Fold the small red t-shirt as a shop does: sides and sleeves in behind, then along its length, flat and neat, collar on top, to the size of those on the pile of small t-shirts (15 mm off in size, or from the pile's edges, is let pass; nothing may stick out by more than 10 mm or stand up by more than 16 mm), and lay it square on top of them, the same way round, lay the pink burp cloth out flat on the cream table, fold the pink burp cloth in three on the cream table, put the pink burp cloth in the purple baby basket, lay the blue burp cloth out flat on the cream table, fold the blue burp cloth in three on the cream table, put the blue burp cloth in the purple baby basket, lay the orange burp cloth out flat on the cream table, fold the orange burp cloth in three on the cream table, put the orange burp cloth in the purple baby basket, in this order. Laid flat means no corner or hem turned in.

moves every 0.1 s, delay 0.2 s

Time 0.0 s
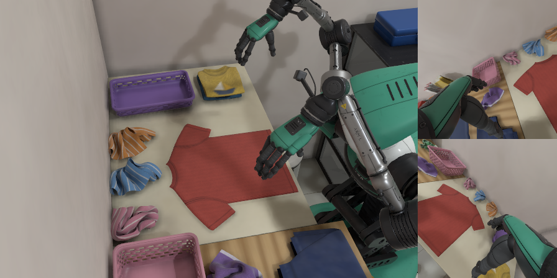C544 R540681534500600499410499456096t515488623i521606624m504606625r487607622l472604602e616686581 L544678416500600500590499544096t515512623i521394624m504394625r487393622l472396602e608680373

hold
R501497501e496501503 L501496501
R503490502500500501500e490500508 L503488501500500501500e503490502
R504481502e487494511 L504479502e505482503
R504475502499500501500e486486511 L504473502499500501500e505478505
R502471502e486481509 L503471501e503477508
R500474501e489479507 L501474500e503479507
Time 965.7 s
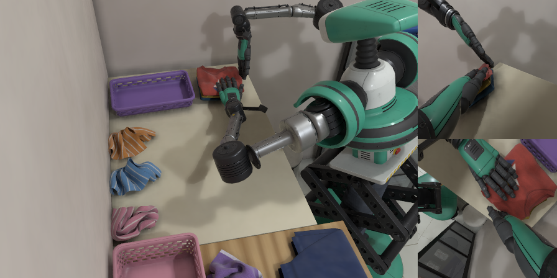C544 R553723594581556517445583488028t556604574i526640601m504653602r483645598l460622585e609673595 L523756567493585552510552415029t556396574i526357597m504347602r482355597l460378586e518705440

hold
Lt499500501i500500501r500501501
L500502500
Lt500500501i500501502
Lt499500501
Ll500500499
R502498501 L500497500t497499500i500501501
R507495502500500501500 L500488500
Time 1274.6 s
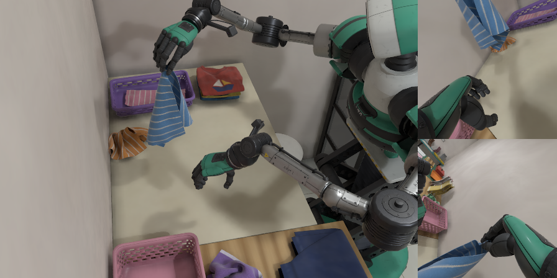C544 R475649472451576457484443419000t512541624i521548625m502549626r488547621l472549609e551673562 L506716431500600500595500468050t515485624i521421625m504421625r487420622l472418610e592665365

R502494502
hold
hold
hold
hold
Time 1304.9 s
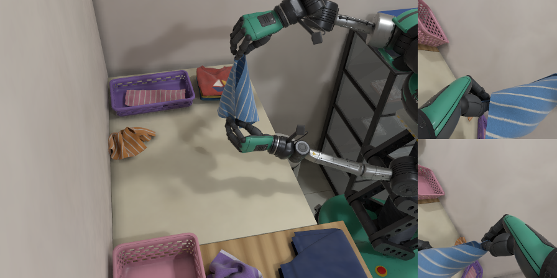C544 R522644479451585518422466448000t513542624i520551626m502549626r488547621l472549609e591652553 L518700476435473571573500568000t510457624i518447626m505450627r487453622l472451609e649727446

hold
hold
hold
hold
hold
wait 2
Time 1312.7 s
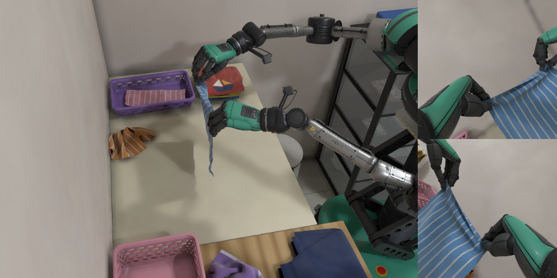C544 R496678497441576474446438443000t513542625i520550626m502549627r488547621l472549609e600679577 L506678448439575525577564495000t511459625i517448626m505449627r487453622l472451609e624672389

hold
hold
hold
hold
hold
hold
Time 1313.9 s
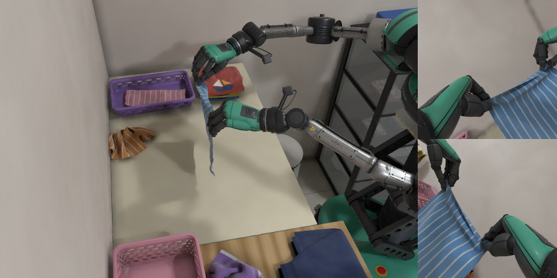C544 R495678497440576474446438443000t513542625i520550626m502549627r488547621l472549609e600679577 L505678448439575525577564495000t511459625i517448626m505449627r487453622l472451609e624672389

R485507499499500503500 L486506496500500503500
R487507499499501503500 L488506497
R489508499499501504500 L490506497501499502500
R492508499499500504500 L492507497501500503500
R494509500499500503500 L494508498500500503500
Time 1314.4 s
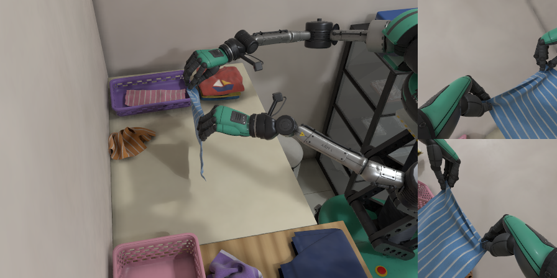C544 R488682496436572472449434445000t513542625i520550625m502549627r488547621l472549609e598681572 L498682447436573524574567496000t511459625i517448626m505449627r487453622l472451609e621674393

R496509501499500503500 L496508499
R498509501 L499508499500499502500
R500509501 L500509499500499502500
R500510501499500501500 L501510499499499502500
R500511501 L501510499499499502500
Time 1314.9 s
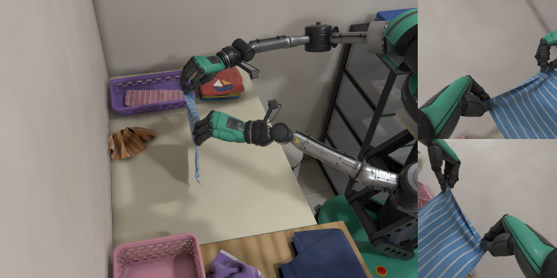C544 R486686495433568470453430446000t513541625i520550625m502549627r488547621l472549609e598683570 L496686447433570524572570496000t511459625i517448626m505449627r487453622l472451609e621677396

R500512502499500501500 L501511500499499502500
R500511501500499501500 L501511500e502509501
R501511501500498500500e500493505 L502510500500499501500e502508500
R505509502500496500500e501488509 L506510501499499501500e504509498
R509508504500495499500 L510510502
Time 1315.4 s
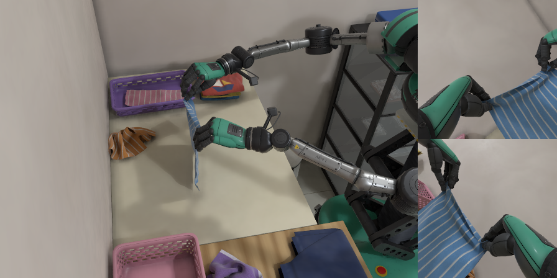C544 R486692495433567468455429447000t513541625i520550625m502549627r488547621l472549609e599685571 L496691447431569522570571496000t511459625i517448626m505449627r487453622l472451609e621683397

R514508504501494498500 L515509502
R518509504501493498500 L518509503499501500500
R519510504501493498500 L519511503
R519512505501492498500 L519512504499501500500
R519513505501492498500 L519514504499500500500
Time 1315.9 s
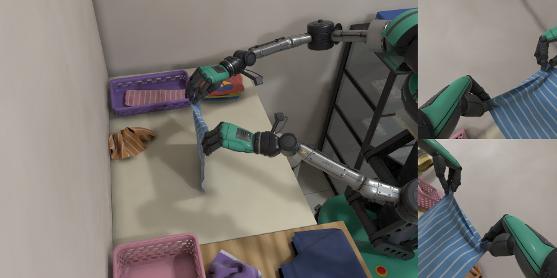C544 R492697497438568462458430442000t513541625i520550625m502549627r488547621l472549609e601683576 L502697448430569520569572494000t511459625i517448626m505449627r487453622l472451609e625688394

R519514504500491497500 L520515504498501500500
R520516504500491497500 L521516504498501499500
R521518504501490497500 L521517504498501499500
R523520505501490497500 L523520504498501499500e514511491
R525521505501490497500 L524523505498501500500e515512491
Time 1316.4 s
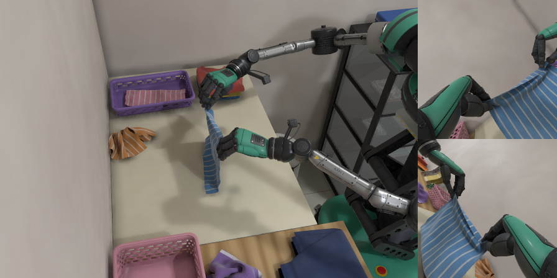C544 R502705499447572454464432436000t513541625i520550625m502549627r488547621l472549609e607691580 L513705450431570519570571491000t511459625i517448626m505449627r487453622l472451609e631695390

R527525505501490496500 L526526505498502500500e518515493
R528528505502490496500 L528528506498502499500e520517494
R529528505502490496500 L529528506e521517495
R528528506502490495500 L528529505498501499500
R526526505502491495500 L526526505498502499500
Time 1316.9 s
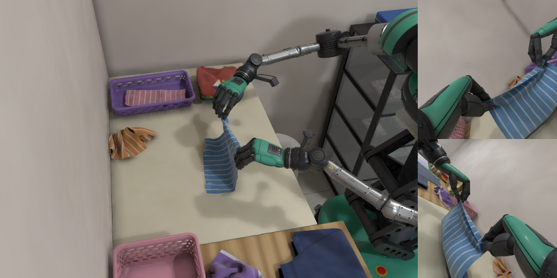C544 R516718502460576449472436428000t512541625i520550625m502549627r488547621l472549609e614697584 L526718453432571518570570487000t511459625i517448626m505449627r487453622l472451609e640703386

R525524504502492496500e509502507 L524524505
R524522504502493497500 L523522504499502499500
R522521504502493497500 L522521504498502499500
R520518504502494496500 L520519504
R518517504502494496500 L519517504499501499500
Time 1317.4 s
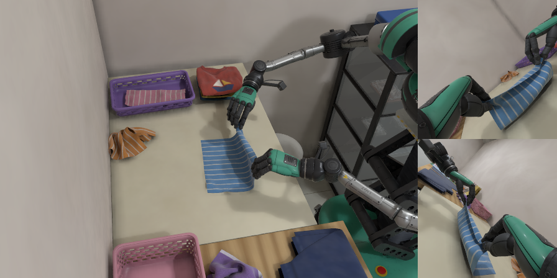C544 R530732505472580447478441423000t512541625i520550625m502550627r488547621l472549609e620699588 L540731456434573518571569483000t511459625i517448626m505449627r487453622l472451609e650711385

R516514503502495497500 L516515503499501498500
R513512502502496498500 L514512503
R512510502501497498500 L512510503499501499500
R511509502501497499500 L511509502499500499500
R510507502501498499500 L510508502e504500498
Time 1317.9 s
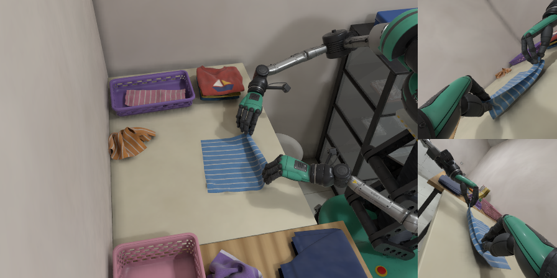C544 R538740507481583448482445419000t512541625i520550625m502550627r488547621l472549609e623700590 L549740458435574518572567481000t511459625i517448626m505449627r487453622l472451609e657715384

R509507502501498499500 L509507502500500499500e503500497
R508506502 L508506501e504500498
R507506501501499499500 L508506501500500498500e504501499
R507504501501499499500 L507504501
R506503501501498499500 L506504501499500499500
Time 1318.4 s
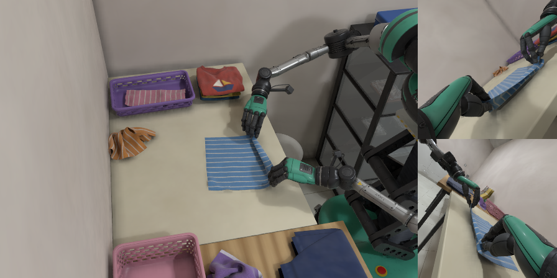C544 R543744508484584448484446418000t512542625i520550625m502550627r488547621l472549609e625701591 L554744459437575517573566481000t511459625i517448626m505449627r487453622l472451609e660715384

R503501501
hold
hold
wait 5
R499495499502502501500 L499496501500500499500
R498490498504505502500 L499493501500500498500
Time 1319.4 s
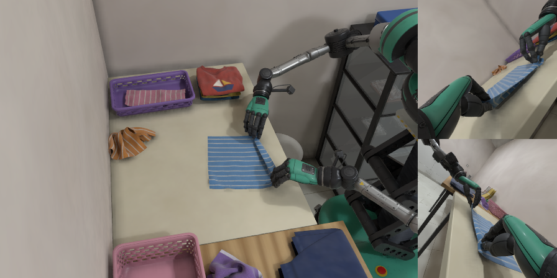C544 R545745508486585449485447417000t512542625i520550625m502550627r488547621l472549609e625701592 L555745459438576516574564480000t511459625i517448626m505449627r487453622l472451609e661716384

R498488499504506502500 L499492501499501498500
R498488499504506502500e501485510 L499493501499501498500
R499488499505506503500 L498492501499500498500
R500488499505507503500 L499492500499500498500
R500489498504507503500 L499492500499500497500
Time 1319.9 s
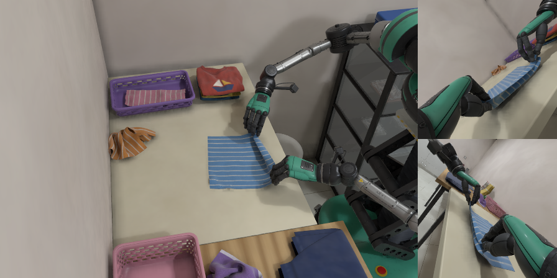C544 R544741508480587455480451415000t512542625i520550625m502550627r488547621l472549609e626696595 L555742460440578516575562479000t511459625i517448626m505449627r487453622l472451609e658714383

R501489499504507503500 L500493500
R501489500504506503500 L500494501500500498500
R502490500503504502500 L500494501500500498500
R503490500503503502500 L501494501499500498500
R504491502503503502500 L502495501
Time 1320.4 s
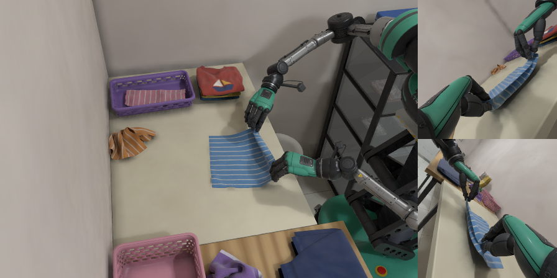C544 R544735508470589465472456415000t512542624i520550625m502550627r488547621l472549609e627688599 L554739460443581515578559479000t511459625i517448626m505449627r487453622l472451609e656711381

R505492502503503503500 L502496501499500499500
R507495502502503502500 L503497501500500498500
R508499502500501502500 L504500501500500499500
R508505503498499502500 L506503501500500501500
R509511504498499501500 L507507501
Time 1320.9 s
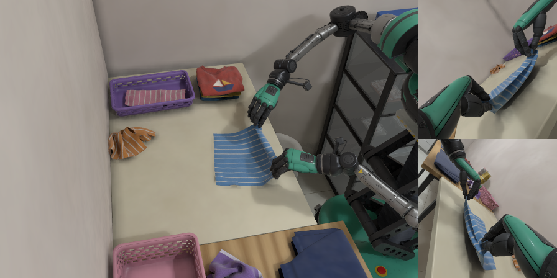C544 R546731508464589471469459414000t512542624i520550625m502550627r488547621l472549609e628683602 L555737461446583515580556479000t510459625i517448626m505449627r487453622l472451609e654709381

R510514504497499501500 L508508501500500502500
R510514504497498501500 L508509501501500502500
R509513503497498501500 L507508501
R507511502497498501500 L506507501
R507510502498498501500 L505506501
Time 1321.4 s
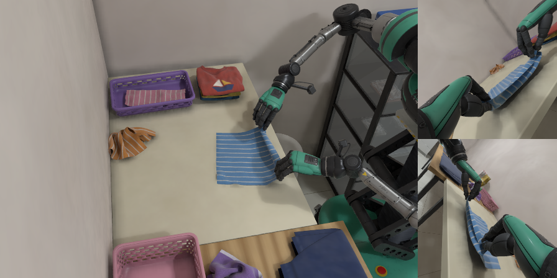C544 R551736510463586466471454416000t512542624i520550625m502550627r488547621l472549609e632683604 L559740461444581515578558479000t510459625i517448626m505449627r487453622l472451609e658712381

R506509502498498501500 L504505501
R505508502498499501500 L504505501
R505508502498499501500 L504505501
R504507502498499501500 L504504500
R504507501498499500500 L503503500
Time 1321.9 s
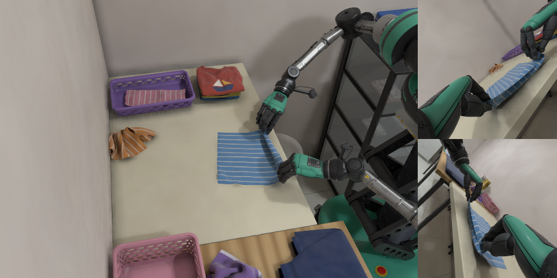C544 R554742511463584461474450417000t512542624i520550625m502550627r488547621l472549609e636687604 L561743462443581515578559479000t510459625i517448626m505449627r487453622l472451609e660714382

R503506501498499500500 L502503500
R502504501 Le500498500
L501501500
hold
hold
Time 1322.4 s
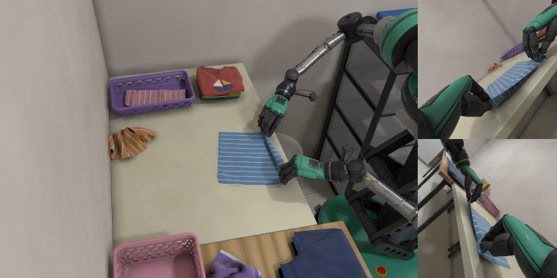C544 R556745512463583458476447418000t512542624i520550625m502550627r488547621l472549609e639691603 L563745462444581516578559479000t510459625i517448626m505449627r487453622l472451609e661714382

hold
L499499500499500496500i502516494
L498500501497500492500t506479492i503513495m500508495r500499500l500499501
L498500501496500490500t505494497i503504498m499499497r500493500l500494501
L498501501496500488500t504498499i502500500m499500498r500495500l500496500
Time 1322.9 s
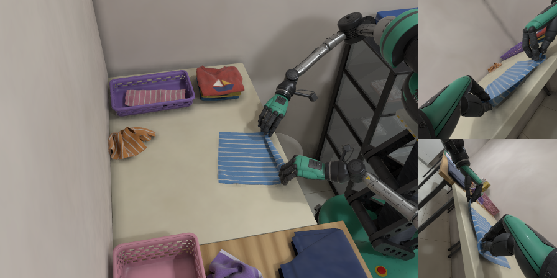C544 R556745512463583458476447418000t512542624i520550625m502550627r488547621l472549609e639691603 L563745462445582515580557479000t510459625i517448626m505449627r487453622l472451609e661714382

L498500500496500486500t503503499i500492500m500493499r500493499l500493500
L498500500496500484500t504498499i501491501m500497500r500498500l500497500
L499500500495500483500t503504499i501489498m500493500r500493500l500494500
L500500500495501483500t501502500i501496499m500498500r500497500l501497500e477485504
L501500500496500485500t499507500i500495500m500493500r500492500l500493500
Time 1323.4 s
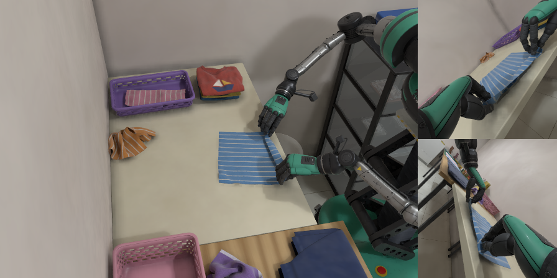C544 R556745512463583458476447418000t512542624i520550625m502550627r488547621l472549609e639691603 L562746462466594509590535476003t515462624i521445626m504444625r487445621l472443609e651708382

L502500500497500488500t499504500i500499501m500496500r500496500l500495500
L502501500497500490500t499508500i500494500m500492500r500492500l500492500
L501501500497500491500t500503500i500498500m500498500r500498500l500497500
L502501499497500490500t500507500i500494500m500494500r500493500l500493500
L503501499497500489500t500502500i500498500m500498500r500498500l500497500
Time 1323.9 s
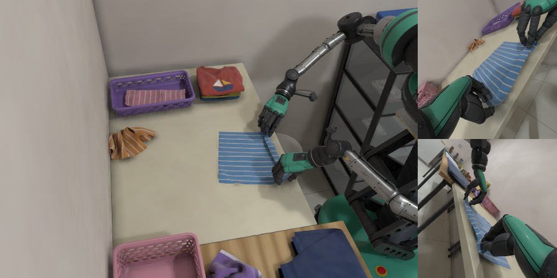C544 R556745512463583458476447418000t512542624i520550625m502550627r488547621l472549609e639691603 L564747462490600503596510474017t515469624i521437625m504437625r487437622l472435609e642703385

L504501499498500492500t500507500i500493500m500493500r500493500l500492500
L505500499498500495500t500511500i500489500m500489500r500489500l500489500
L504500499499500497500r500490500
hold
hold
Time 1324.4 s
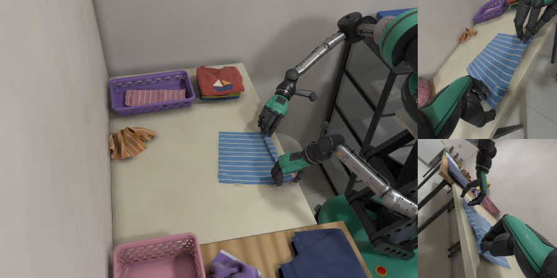C544 R556745512463583458476447418000t512542624i520550625m502550627r488547621l472549609e639691603 L566748461506600498596494474035t515478624i521428625m504428625r487427622l472425610e638701387

hold
hold
hold
L500489500
L500480500
L499479501500501499500
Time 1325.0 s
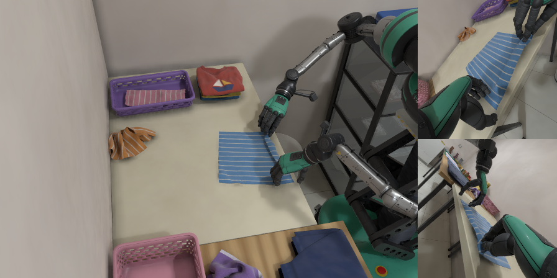C544 R556745512463583458476447418000t512542624i520550625m502550627r488547621l472549609e639691603 L566748461507600498596493474048t515484624i521422625m504422625r487421622l472419609e638701387

L497485503499502498500
L491488508499503498500e486491508
L485489514499504498500t500501500i500499500r500499500
L479489521499505497500
R500499500 L474490526499505497500m500499500l500499500
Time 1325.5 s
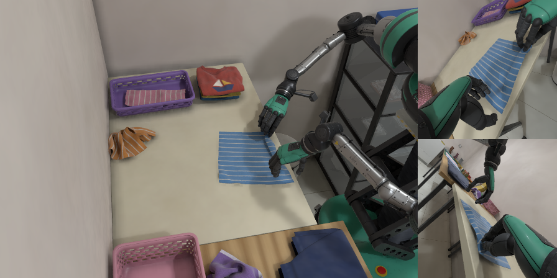C544 R556745512463583458476447418000t512542624i520550625m502550627r488547621l472549609e639691603 L564739463509600497595490471048t515484624i521422625m504422625r487421622l472419609e634697388

L471492531499504497500
L471494533499504498500
L474496534499504498500
L477499533499503499500
L480503534
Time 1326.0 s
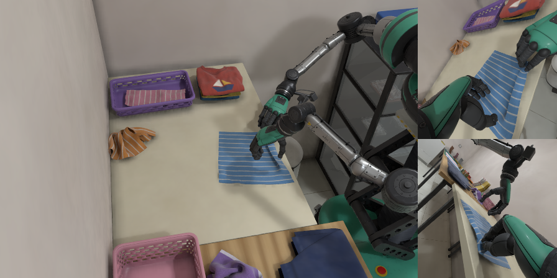C544 R556745512463583458476447418000t512542624i520550625m502550627r488547621l472549609e639691603 L550735478515599494592484463049t515485624i521421625m504421625r487421622l472418609e621693406

L482507535e491490540
L485511532500500501500e493487536
L488513526e494485530
L492515517e497489519
L495515509e499494511
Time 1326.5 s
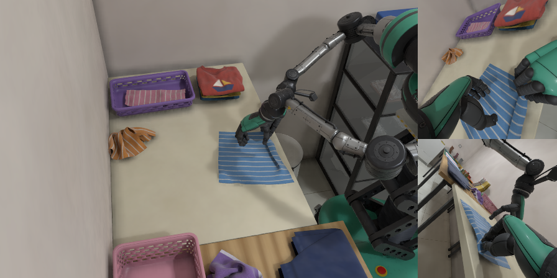C544 R556745512463583458476447418000t512542624i520550625m502550627r488547621l472549609e639691603 L540738496517598493590482461049t515485624i521421625m504421625r487421622l472418609e614687428

L498518503e500499505
L500520500e501503503
L500514499
L500505500
hold
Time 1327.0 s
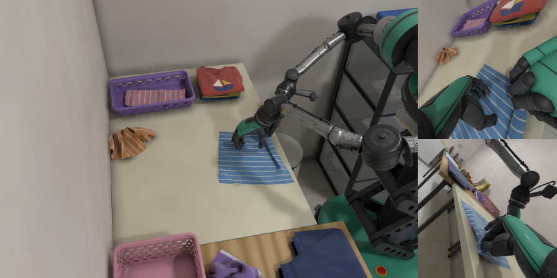C544 R556745512463583458476447418000t512542624i520550625m502550627r488547621l472549609e639691603 L538747499516598493591482461049t515485624i521421625m504421625r487421622l472418609e613684434

hold
R502499500500501500500
R504499500
R505499501501502500500
R506498501501502500500
R507498501501502500500
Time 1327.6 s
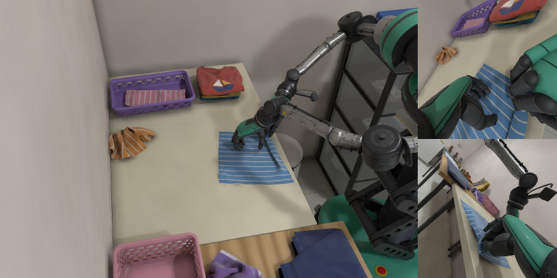C544 R557745512462583458475447419000t512542624i520550625m502550627r488547621l472549609e639690604 L538748499516599493591483461049t515485624i521421625m504421625r487421622l472418609e614685435

R507498501501502500500
R506498501501502500500
R506499501501502499500
R505499501501502499500
R505499501 Li499499500
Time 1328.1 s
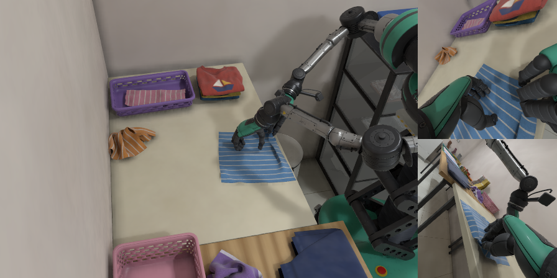C544 R560744513461583461472449419000t512542624i520550625m502550627r488547621l472549609e641686606 L538748499516599493591483461049t515485624i521421625m504421625r487421622l472418609e614685435

hold
R501500500
hold
hold
R502499500501500499500
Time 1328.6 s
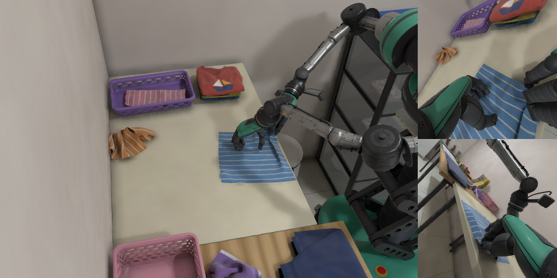C544 R562744513461584463470450419000t512542624i520550625m502550627r488547621l472549609e641684607 L538748499516599493591483461050t515485624i520421625m504421625r487421622l472418609e614685435

R503499501502501498500
R504500502502501498500 Li501500500
R504500502502500497500
R505500502502500496500
R505499502502500496500
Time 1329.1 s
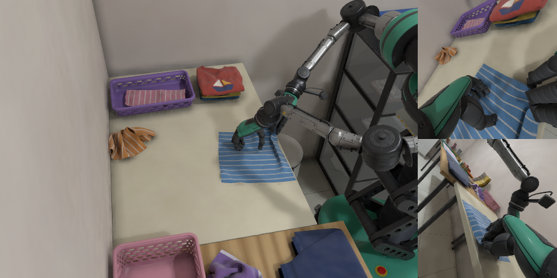C544 R563744514463586465468453418000t512542624i520550625m502550627r488547621l472549609e640681607 L538748499516599493591483461050t515485624i521421625m504421625r487421622l472418609e614685435

R506500502503500496500
R506500503503501496500
R505500503502501496500
R505500502502500497500 Li499500500
R504500501502500497500
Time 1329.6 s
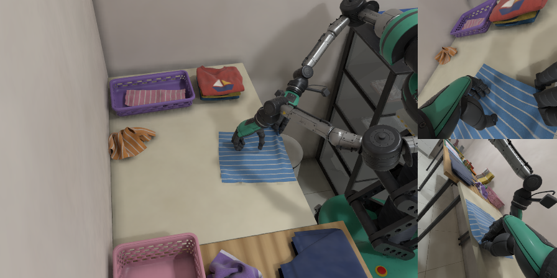C544 R566744515469590469465459416000t512542624i520550625m502550627r488547621l472549609e639675608 L538748499516599493591483461049t515485624i521421625m504421625r487421622l472418609e614685435

R503499502502500497500
hold
hold
hold
R500500500
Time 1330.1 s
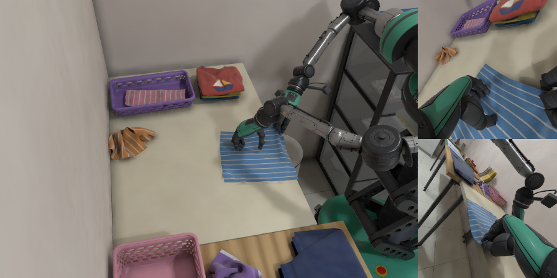C544 R568744516473592471463463415000t512542624i520550625m502550627r488547621l472549609e639673608 L538748499516598493591483461049t515485624i520421625m504421625r487421622l472418609e614685435

Li501500500
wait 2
R499499499500501500500 L499500499
R497499499 L498500497500499500500
R495499498499501499500 L497500496500498500500
R494499498 L496500496500498501500i499500500
R494498498499501498500 L496500496500498501500i499499500
R494498498e495502498 L496500496
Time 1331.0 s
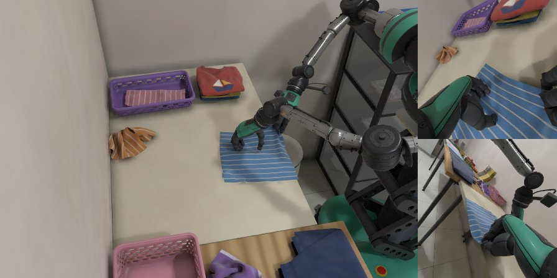C544 R567744515473592471462462415000t512542624i520550626m502550627r488547621l472549609e638674608 L538748498516598493591483463049t515485624i522421625m504421625r487421622l472418609e614685435

R493499498500501498500e494501498 L495500495501498500500
R492500498499501498500e495505497 L495500495501498500500
R492500497 L495500494500498501500
R493500497499501498500 L495500495500498501500
R493499497 L495500494500497501500
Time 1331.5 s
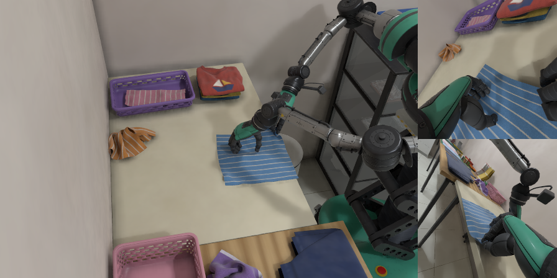C544 R563744514476592470460463416000t512542624i520550625m502550627r488547621l472549609e636677606 L535748496515599495592484466049t515485624i521421625m504421625r487421622l472418609e614685434

R492500498498501499500 L495500494
R492500498498500499500 L495500494500498500500
R493501497498500499500 L495500495500497500500
R493500498498501499500 L495500495
R494501498498500499500 L496500496500498501500i501500500
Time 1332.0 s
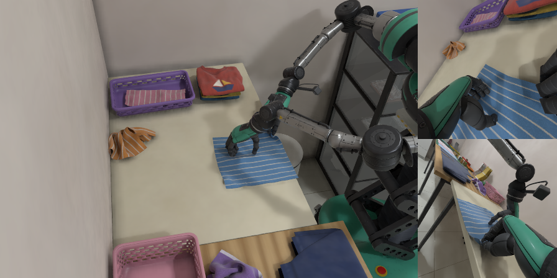C544 R559744512478592468458462418000t512542624i520550625m502550627r488547621l472549609e634680605 L532748493514599495594485469049t515485624i521421625m504421625r487421622l472418609e614685434

R494501498498500499500 L496500496
R495501498 L497500496500498500500
R495501498499501499500 L497500496500498500500
R495501499499500499500 L497500497
R497501499499500499500 L498500498i499500500
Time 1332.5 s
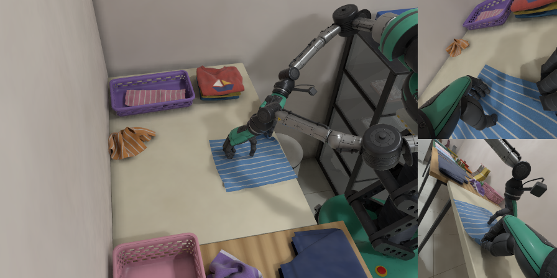C544 R556745511480592465457460419000t512542624i520550625m502550627r488547621l472549609e632684603 L530748490514599496595486473049t515485624i522421625m504421625r487421622l472418609e614684435

hold
hold
Li500499501
Li500499501
R500500499t505518493i500490496m502494496r500502501l500502500 L500494500
R499500499501500500500t504510497i501495498m502497497r500503500l500503500 L500488500500499500500
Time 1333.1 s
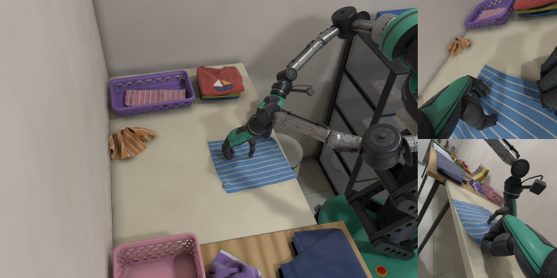C544 R554745510481591464456460420000t512542624i520550625m502550627r488547621l472549609e631685602 L529748490514599496595486474049t515485624i521421626m504421625r487421622l472418609e614684435

R499500498506500496500t503496500i501506500m501507499r500510501l500508500 L500486500
R500500498512500493500t503500500i501501500m502501498r500504500l500503500 L501490498500498500500i500500499
R500500499515500491500t503494500i500505499m502505498r500507500l500505500 L501494494500497500500
R499501501516501491500t502497500i500502499m501501499r500501500 L502497490500495501500
R500502501516501492500t501491499i500509498m500507500r500507500l500507500 L503498484500494501500
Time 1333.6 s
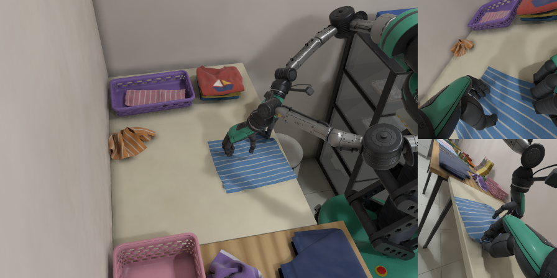C544 R555746510487596475455472415000t514540625i521554626m504554626r488554622l472555609e628684601 L529743489513599497596486476049t515485624i521421626m504421625r487421622l472418609e613683433

R501502501515500492500t500497500i500503500m499502500r500502500l500504500e484500490 L504499477500494500500
R501501502513500493500t499494500i500506501m500507500r500507500l500507500 L504499473501494500500
R501500503511500494500t499497500m500504500 L505499470501493500500e503499470
R503501504509500495500t500492500i500508500m500509500r500509500l501508500 L505499471500493500500
R503500504506500496500t500488500i500512500m500512500r500512500l500512500 L505498473500494500500
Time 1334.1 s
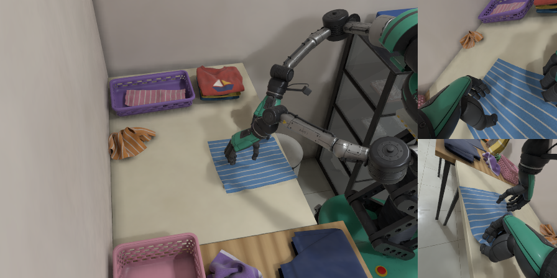C544 R555747512501600502452502412014t515532624i521561625m504561625r488561622l472563609e620684596 L531743478512599499598488487050t515485624i521421625m504421625r487421622l472418609e614684422

Rt500489500i500511500m500511500l500511500 L505499479500494500500
Rr500507500 L503500483500494500500
R501500500 L502504489
L502509492
L501514494
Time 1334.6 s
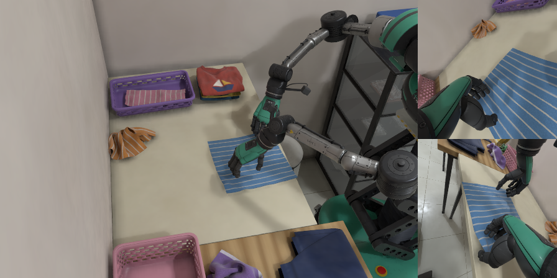C544 R556747514505599509453510412040t515520624i521575625m504574625r487575622l472576609e618685594 L533743467512599500599488498050t515485624i521421625m504421625r487421622l472418609e616684410

L501515495
L501511497
hold
hold
R500491500
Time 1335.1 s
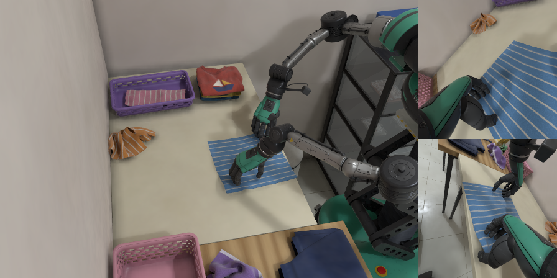C544 R556747514505599509453510412041t515519624i521575625m504575625r487575622l472577609e618685595 L534748464512599500599488498049t515485624i521421625m504421625r487421622l472418609e618686409

R500482499l500501500 L500501500
R500481500500503500500 L498501500
R500486501500506500500t500499500i500501500m500501500r500501500l500501500 L497501499
R499488501500508500500 L496501499i500500501
R499488502500509500500t500499500i500501500m500501500l500501500 L495501499i500499501m500499501
